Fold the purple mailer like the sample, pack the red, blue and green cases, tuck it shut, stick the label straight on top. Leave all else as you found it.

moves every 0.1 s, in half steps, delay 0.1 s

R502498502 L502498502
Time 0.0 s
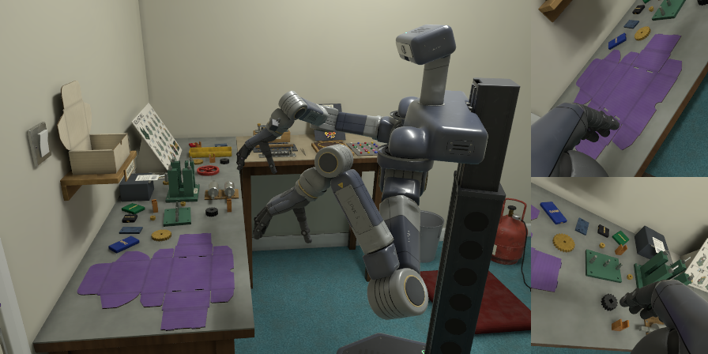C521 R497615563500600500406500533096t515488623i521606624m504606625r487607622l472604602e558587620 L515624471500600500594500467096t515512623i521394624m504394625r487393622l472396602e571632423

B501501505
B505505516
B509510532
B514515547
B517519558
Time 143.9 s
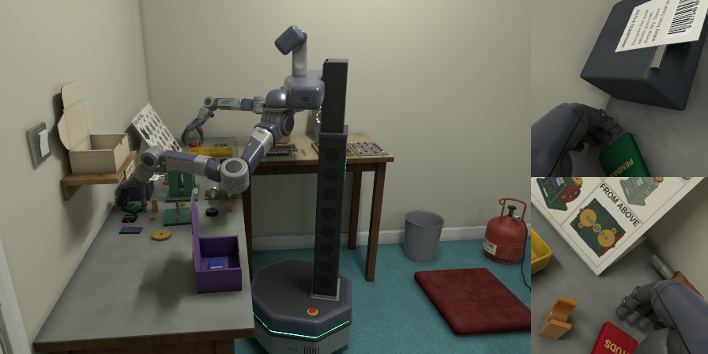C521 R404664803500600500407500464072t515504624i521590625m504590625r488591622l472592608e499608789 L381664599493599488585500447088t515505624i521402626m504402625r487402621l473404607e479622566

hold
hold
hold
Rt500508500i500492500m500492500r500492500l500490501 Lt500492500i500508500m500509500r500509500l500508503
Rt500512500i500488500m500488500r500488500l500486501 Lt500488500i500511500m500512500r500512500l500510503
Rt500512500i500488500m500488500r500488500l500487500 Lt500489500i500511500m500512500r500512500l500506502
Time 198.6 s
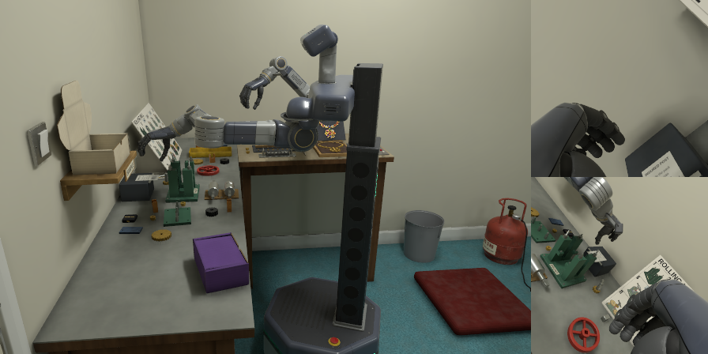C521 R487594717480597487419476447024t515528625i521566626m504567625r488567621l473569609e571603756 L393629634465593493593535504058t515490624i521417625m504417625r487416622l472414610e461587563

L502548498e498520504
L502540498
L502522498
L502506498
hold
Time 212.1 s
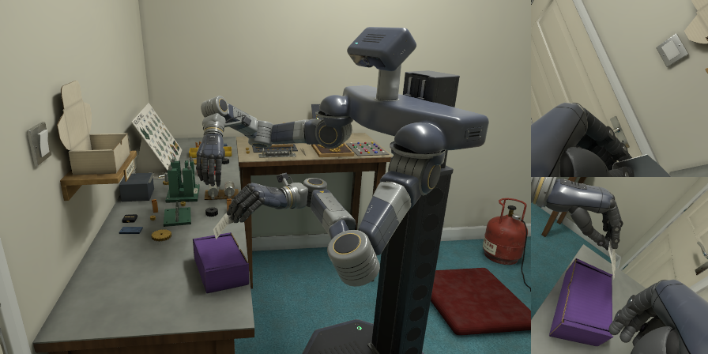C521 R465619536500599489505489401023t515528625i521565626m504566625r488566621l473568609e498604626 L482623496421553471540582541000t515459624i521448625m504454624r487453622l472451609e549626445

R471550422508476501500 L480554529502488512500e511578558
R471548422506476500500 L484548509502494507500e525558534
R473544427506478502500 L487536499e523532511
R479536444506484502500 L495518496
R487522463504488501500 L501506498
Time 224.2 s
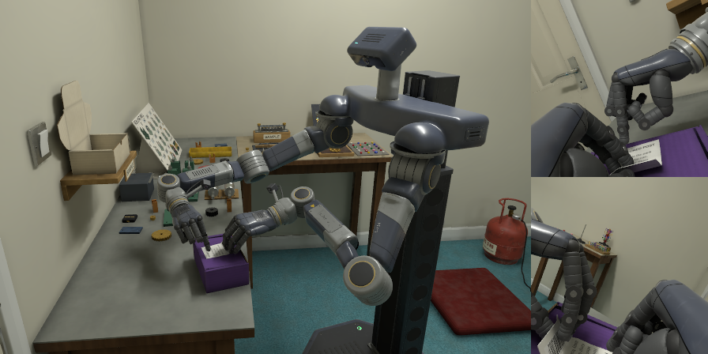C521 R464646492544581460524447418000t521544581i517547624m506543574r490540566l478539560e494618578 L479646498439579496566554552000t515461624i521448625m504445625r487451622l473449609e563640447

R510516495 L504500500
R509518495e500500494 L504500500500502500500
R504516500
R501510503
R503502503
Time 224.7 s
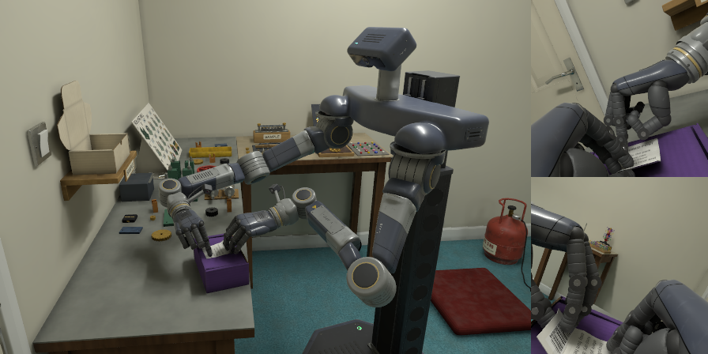C521 R465649491544580460524447419000t521544581i517548625m506543574r490540566l478539560e494619577 L479646498439579498568553551000t516462624i521448625m504445625r487451622l473449609e564640446

R502492507
R497482514
R496486522
R495500524
R498512516
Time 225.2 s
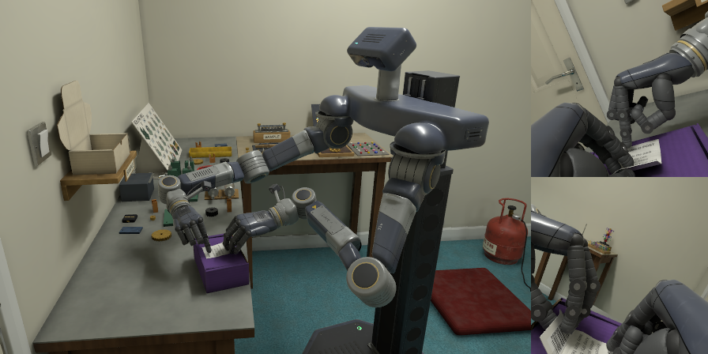C521 R464648495544581460524447418000t521544581i517548624m506543574r490540566l478539560e494619580 L479646498439579498568553551000t516462624i521448625m504445625r487451622l473449609e564640446

R502514505
R504510501
R504502501
R502492507
R497482514
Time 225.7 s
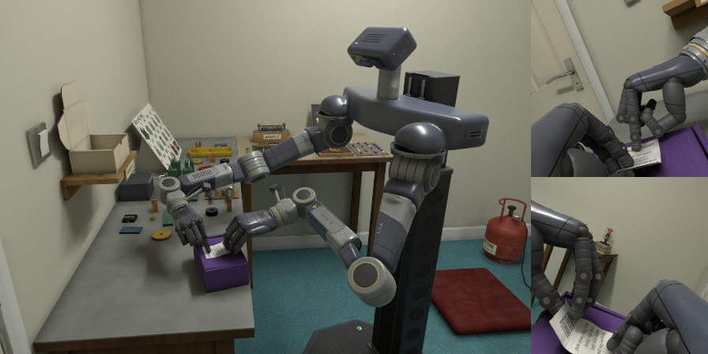C521 R464649496544581460524447419000t521544581i517548625m506543574r490540566l478539560e494620580 L479646499439579498568553551000t515462624i521448625m504445625r487451622l473449609e564640446

R494486521
R494500526
R500512517
R502514507
R502508501
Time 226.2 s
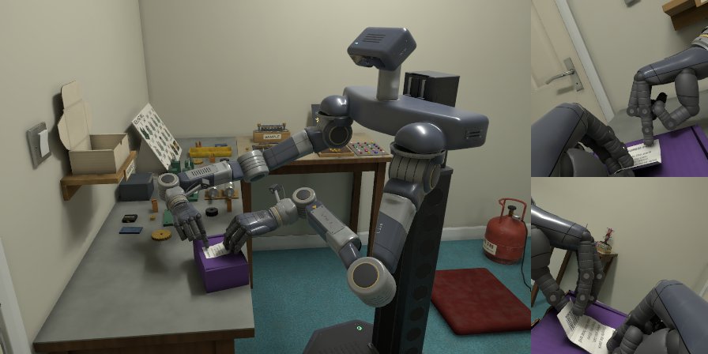C521 R462649500544581460523447419000t521544581i517548624m506543574r490540566l478539560e494620583 L479646498439579498568553551000t515462624i521448625m504445625r487451622l473449609e564640446

R504502501
R512492503
R521482506
R528486511e505514536
R533500513
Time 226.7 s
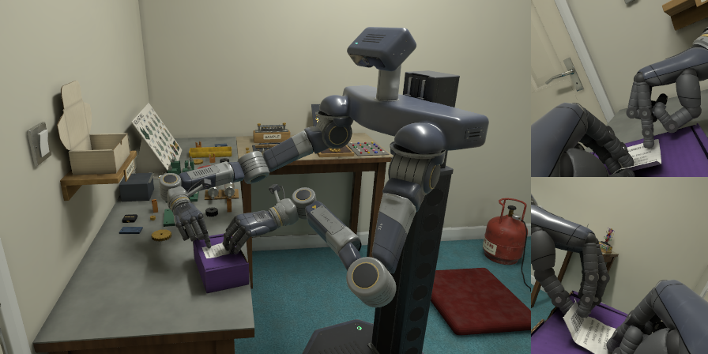C521 R465647501544581460524447418000t521544581i517548624m506543574r490540566l478539560e495623588 L479646498439579498568553551000t515462624i521448625m504445625r487451622l473449609e564640446

R523510507
R510516502
R502512501
R503504499 L502498501
R504490495 Lt499500500
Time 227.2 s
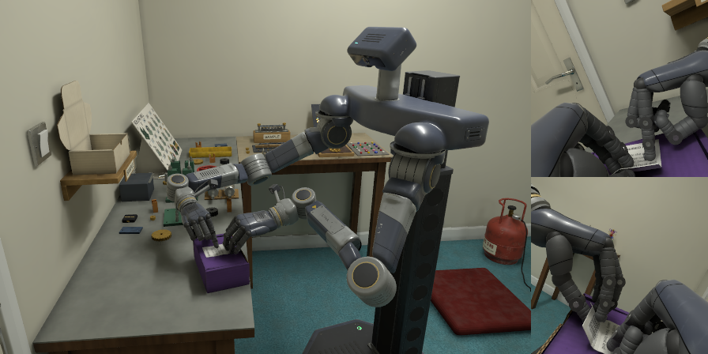C521 R468650503544580460524447419000t521544581i517548625m506543574r490540566l478539560e496625591 L479646499439579498568553551001t516462624i521448625m504445625r487451622l473449609e564640446

R505482487
R507488481
R508500480
R508510486
R504514495
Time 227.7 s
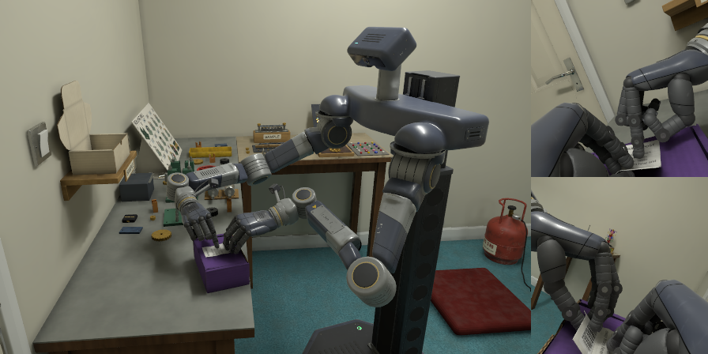C521 R469648499544581460524447418000t521544581i517548624m506543574r490540566l478539560e496625588 L479646499439579498568553551001t515462624i521448625m504445625r487451622l473449609e564640446

R502510501
hold
hold
R502508501 Li500499500m500499500r500499500l499499500
R502510501 Lt500502500i500496500m500497500r500495500l499495501
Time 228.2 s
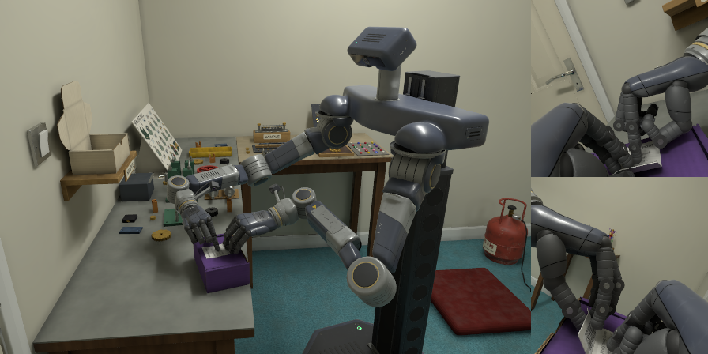C521 R469649498544580460524447419000t521544581i517548625m506543574r490540566l478539560e496625588 L479646498439579498568553551001t515463624i521448625m504445625r487451622l473449609e564640446

R502512501 L502494501t500504500i500492500m500494500r500490500l501494500
L500488500t501505500i500492500m500494500r501493499l500491500
Ri500499500 L502484501t501503500r500492500l500495499
L502484501l499494500
L502482501l500496500
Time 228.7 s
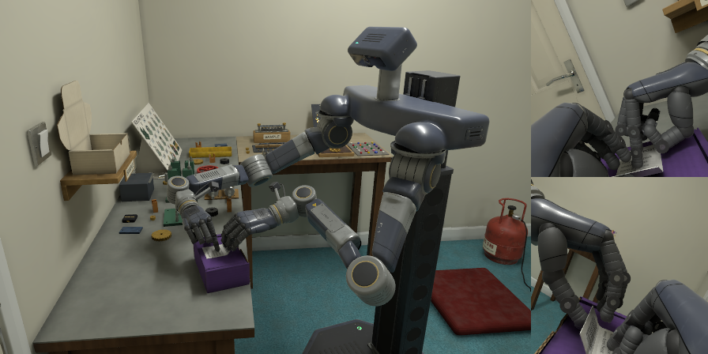C521 R469650498544580460524446419000t521544581i517549625m506543574r490540566l478539560e496625587 L479644499439579498568554551014t515467624i521439625m504439625r488440622l472440609e563640446

L504482500r500499500
Ri500498499 L506482500
L506482500
Ri501497499 Le493492497
Ri501495498 L500496500
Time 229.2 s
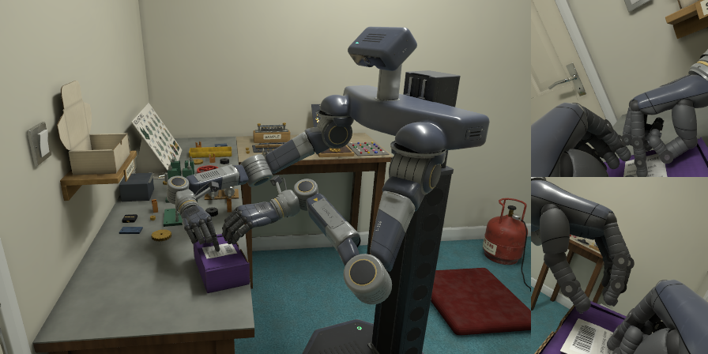C521 R469650498544580459524446419000t521544581i517549625m506543574r490540566l478539560e496625587 L480639499439579498568553551014t515468624i521439625m504438625r487438622l473436609e562638446

hold
Ri500496499
Ri500496499
hold
Ri500497499 L504498500t500505500i500495500m500495500r500495500l500495500
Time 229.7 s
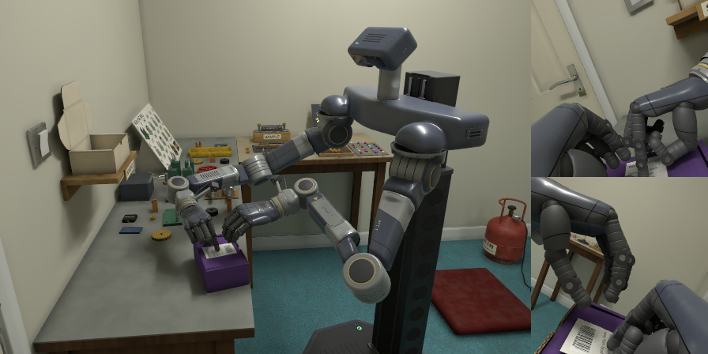C521 R469650498544580460524446419000t521544581i517548625m506543574r490540566l478539560e496625587 L480639499439579498568553551014t515468624i521439625m504438625r487438622l473436609e561638446

L519486490t500508500i500492500m500492500r500491500l500491500
R503508499 L536470480
R507496494 L550458466496504500500r500496500l500496500
R510486485 L556452451492508499500t500502500e548478448
R515490478 L551450430487514499500e576462431
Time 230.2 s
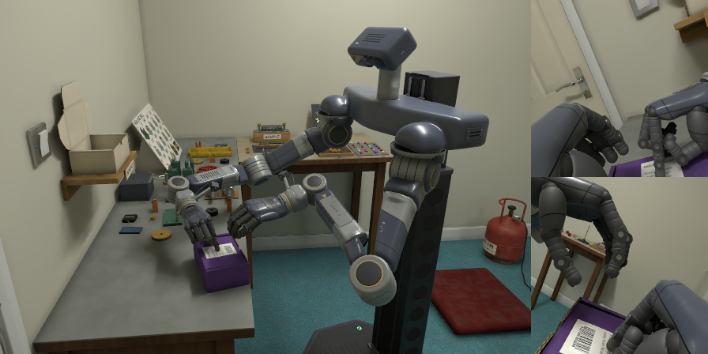C521 R470649497544581460523447419000t521544581i517546624m506543574r490540566l478539560e496625587 L488632493439579498569555548030t515476624i521431625m504431625r487430622l473428609e569636439

R518500477i500501500 L545448419481518499500e603452424
R514512486i500502501 L541450413479520498500e625442429
R506516496i500502501 L539452412479520498500e641432442
R501512503i500502501 L538452414479520498500e650424458
R503508503i499502501 L537454418479520498500e648418479
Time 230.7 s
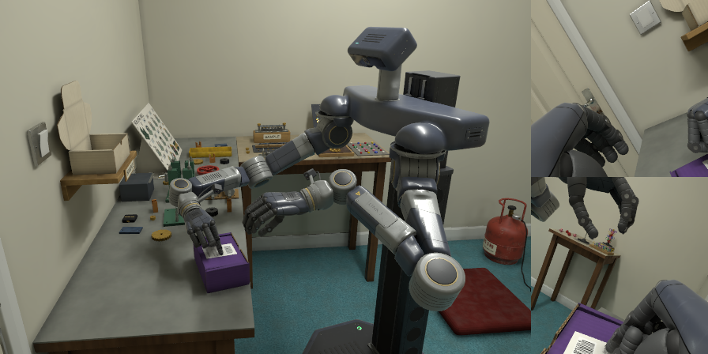C521 R472650493544580460524447419000t521544581i518546624m506543574r490540566l478539560e496626586 L500619471439579494576560525031t515476624i521431625m504430625r487430622l473428609e603619422

R511496504 L531464433485516500500e621426498
R521484506i499501500 L521474452491512501500
R530488512e505512530 L511486478496506500500
R533500515
R523514511i500499500 L501498503
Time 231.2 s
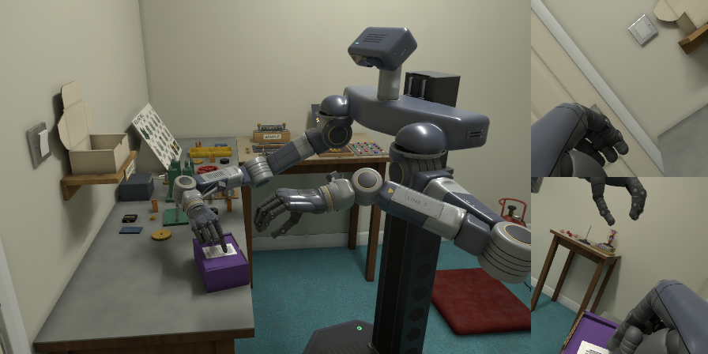C521 R477648495544581460524447418000t521544581i517548624m506543574r490540566l478539560e498629591 L506612457439579492578562510031t515476624i521431625m504430625r487430622l473428609e622606422

R509518504
R502512501i500499500
R501506503
R499494508
R496482516
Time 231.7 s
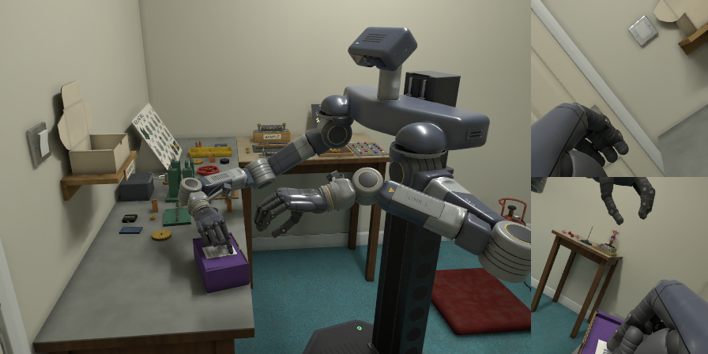C521 R479650496544580460523447419000t521544581i517549625m506543574r490540566l478539560e499630592 L506612457439579492578562510031t515476624i521431625m504430625r487430622l473428609e622607422

R493486523
R492500525
R496514516
R500516506
R501510503
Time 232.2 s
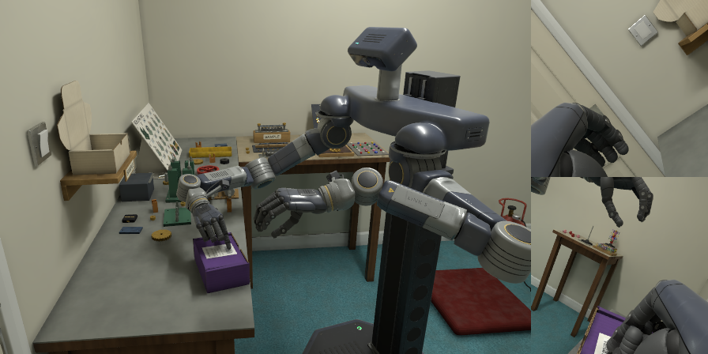C521 R477650500544581460523447419000t521544581i517548625m506543574r490540566l478539560e499631594 L506612457439579492578562510031t515476624i521431625m504430625r487430622l473428609e622607422

R501506503
R499494508
R496482516
R496486522e496490516
R495502524
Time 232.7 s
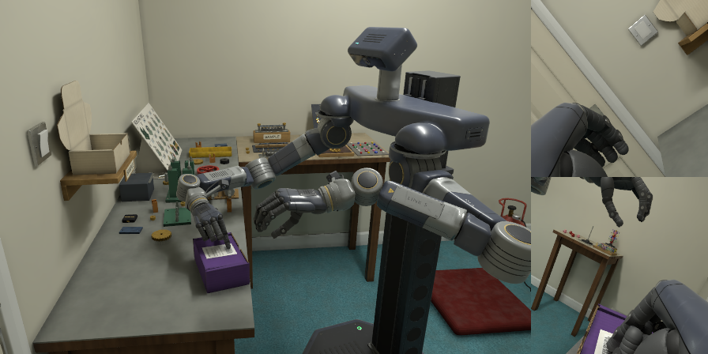C521 R476648502544581460524447419000t521544581i517548625m506543574r490540566l478539560e499630596 L505612457439579493578562510031t515476624i521431625m504430625r487430622l473428609e622607422

R495514517
R500516506
R502510501
hold
hold
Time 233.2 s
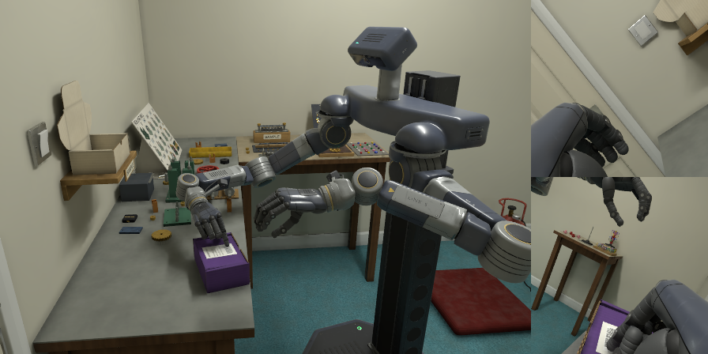C521 R475650505544580460523447419000t521544581i517548625m506543574r490540566l478539560e499630597 L506612457439579492578562510031t515476624i521431625m504430625r487430622l473428609e622607422

R493494497
R483482493
R474486490
R472500489
R483512493
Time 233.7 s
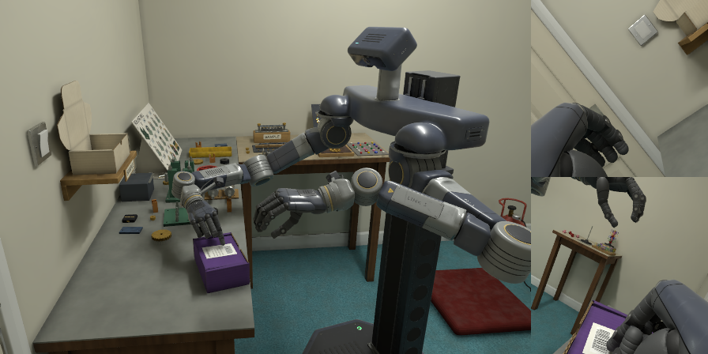C521 R471648503544581460524447418000t521544581i517548625m506543574r490540566l478539560e496626592 L505612457439579492578562510031t515476624i521431625m504430625r487430622l473428609e622607422

R496518500
hold
R499508502
R491494496
R480484492
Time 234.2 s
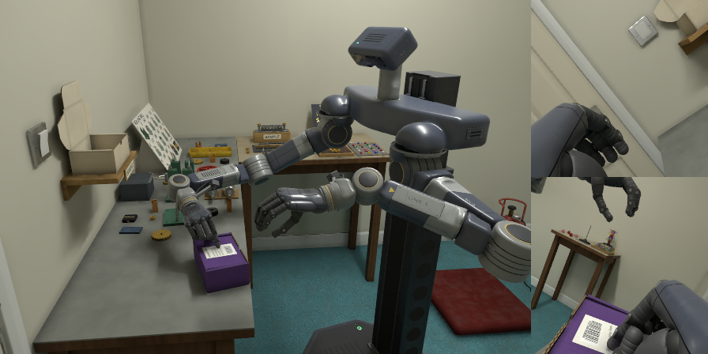C521 R469650503544580460524447419000t521544581i517549625m506543574r490540566l478539560e496626591 L506612457439579492578562510031t515476624i521431625m504430625r487430622l473428609e622607422

R470488488
R469500490
R483512495
R496516500
R501512503
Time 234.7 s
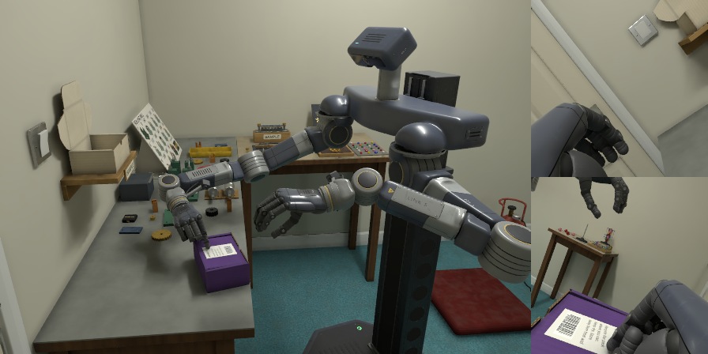C521 R462649500544580460524447419000t521544581i517548625m506543574r490540566l478539560e494620582 L506612457439579492578562510031t515476624i521431625m504430625r487430622l473428609e622607422

R502510501
R505498493
R506486485
R511490478
R513502479
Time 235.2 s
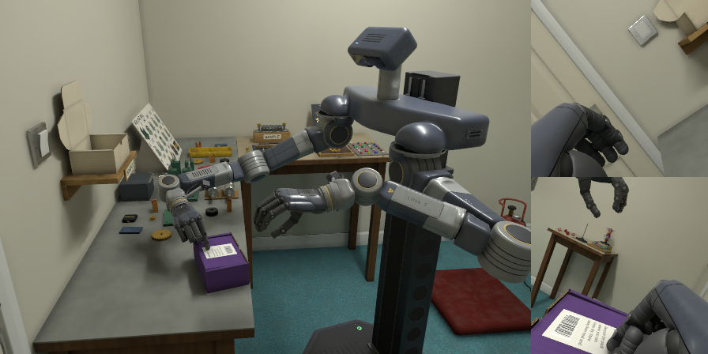C521 R463648498544581460524447418000t521544581i517548624m506543574r490540566l478539560e494620581 L505612457439579492578562510031t515476624i521431625m504430625r487430622l473428609e622607422

R509512488
R503516497
hold
R502510501i500501500
R505498493
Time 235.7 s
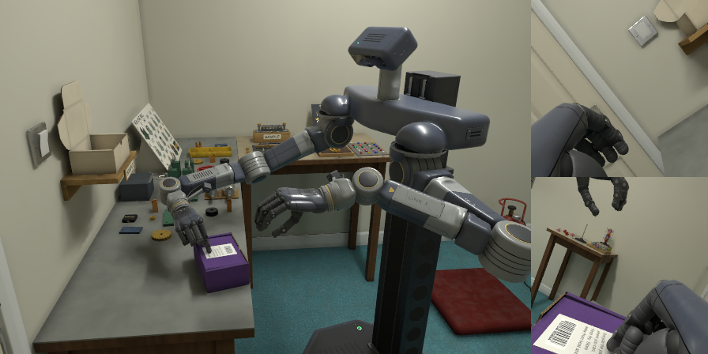C521 R464649496544580460524446419000t521544581i517548625m506543574r490540566l478539560e494620579 L506612457439579492578562510031t515476624i521431625m504430625r487430622l473428609e622607422

R508486486e494492498
R510490480e497490492
R510502480t500501500i500502501
R509514488
R503516497
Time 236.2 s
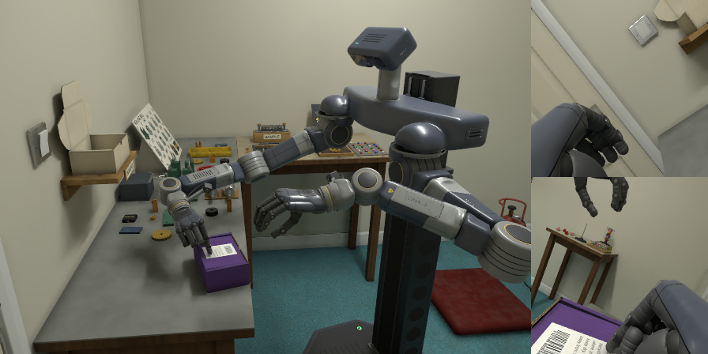C521 R466649491544581461524447418000t521544581i518546624m506543574r490540566l478539560e494619577 L506612457439579492578562510031t515476624i521431625m504430625r487430622l473428609e622607422

R501514503i499502501
hold
R502512501
hold
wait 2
R502488501i499502501
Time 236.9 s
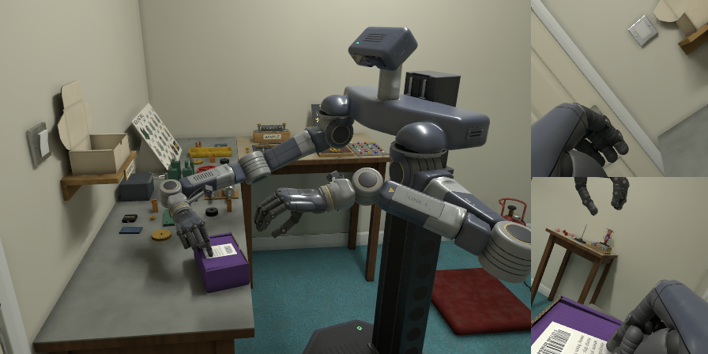C521 R466649491544580460524446419000t521544580i517547624m506543574r490540566l478539560e494619577 L506612457439579492578562510031t515476624i521431625m504430625r487430622l473428609e622607422

R503462503
R506430513501500503500
R507418531505502509500i500499500
R510428562513504516500e487482577
R514444589520504521500e492482596
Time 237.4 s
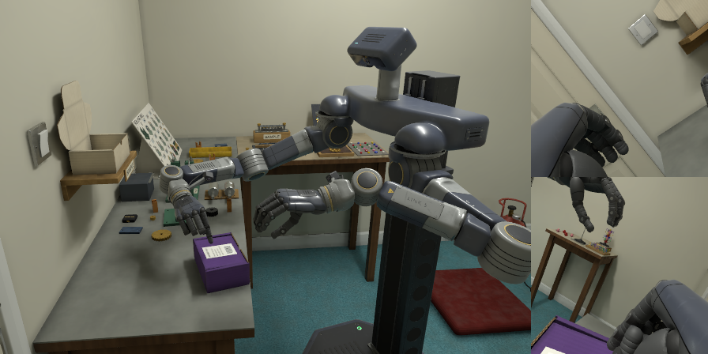C521 R466636495540584463525451417000t521544580i517549625m506543574r490540566l478539560e492616589 L506612457439579492578562510031t515476624i521431625m504430625r487430622l473428609e622607422

R516456601521504523500e498478598
R517456599523504524500
R518456597523504524500
R518458597523504524500
R518458597524504522500e513456572
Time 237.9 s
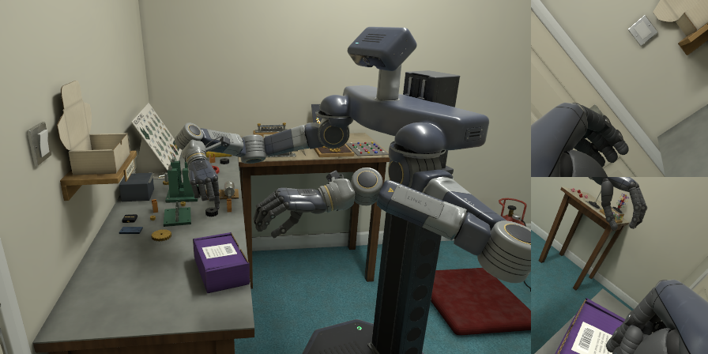C521 R469624522518596480529476407000t521544580i517547624m506543574r490540566l478539560e493609613 L505612457439579492578562510031t515476624i521431625m504430625r487430622l473428609e622607422

R515460592524504522500
R512468573519504518500
R510478551513502511500
R505488526507500505500
R502496507
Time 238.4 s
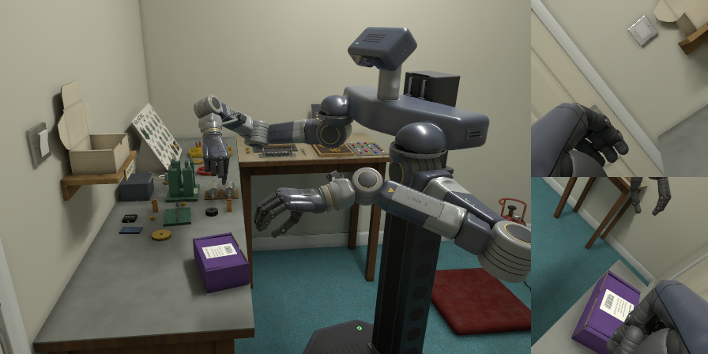C521 R472616543501600496528496404000t521544580i517547624m506543574r490540566l478539560e497602625 L506612457439579492578562510031t515476624i521431625m504430625r487430622l473428609e622607422

R502500501502500501500
R502500501
hold
hold
Rt500500502i499504501
Rt499498517i499516504m500501512r500499505l500499501
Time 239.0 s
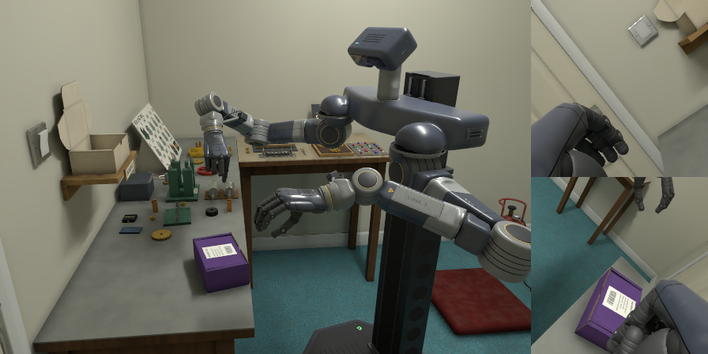C521 R472616543501600497528497404000t521544581i517547624m506543574r490540566l478539560e497601625 L505612457439579492578562510031t515476624i521431625m504430625r487430622l473428609e622607422

Rt497482538i500538505m499511532r499500524l501497514
Rt495453540i502545501m498540546r498527550l499510538
Rt496450524i504538497m498559536r498555549l494543546
Rt497463505i504522496m499550516r498563527l493563527
Rt499483498i503516496m500523502r499541505l496554503
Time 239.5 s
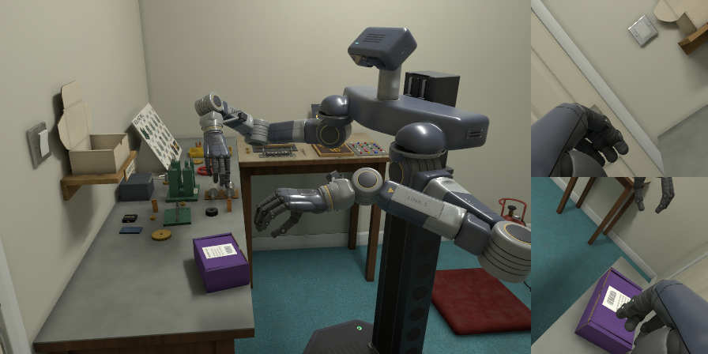C521 R472616543501600497528497404087t516495625i520596627m504597626r488589624l473576609e497601625 L505612457439579492578562510031t515476624i521431625m504430625r487430622l473428609e622607422

Rm500509499r500516498l500524495
Rt500497499r500506499l501507497
Ri500503499m500503500l500503498
hold
hold
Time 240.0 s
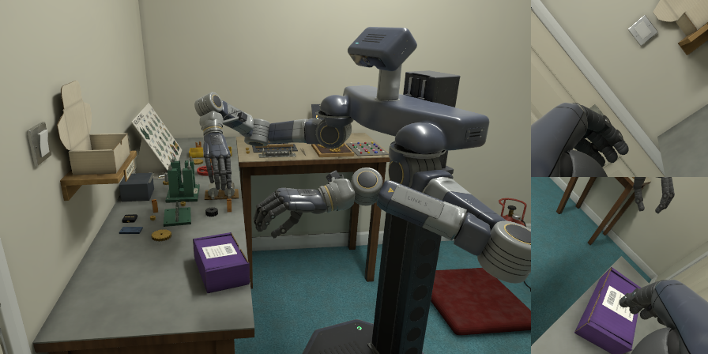C521 R472616543501600497528497404096t515488623i521605624m504606625r487607622l472602604e497601625 L505612457439579492578562510031t515476624i521431625m504430625r487430622l473428609e622607422

hold
hold
hold
hold
hold
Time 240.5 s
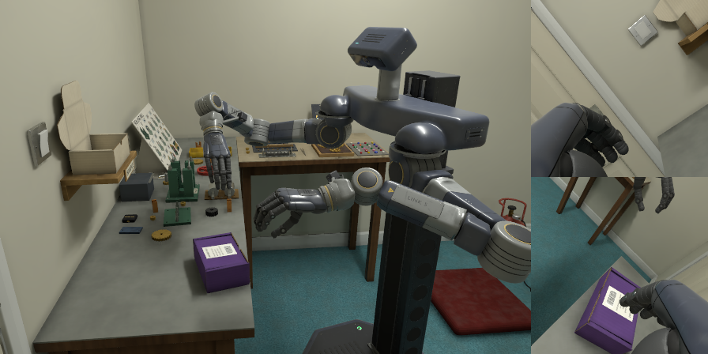C521 R472616543501600497528497404096t515488623i521606624m504606625r487607622l473601604e497601625 L505612457439579492578562510031t515476624i521431625m504430625r487430622l473428609e622607422

hold
hold
hold
hold
hold
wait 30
done
